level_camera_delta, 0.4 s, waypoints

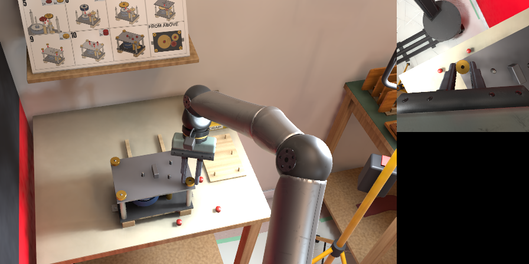R 36 942 675, -5 91 -41, -99 0 12, 24. Base. Camera 1100, 5 74 67, 100 -6 0

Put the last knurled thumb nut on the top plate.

R500500501501500500511 B500500500
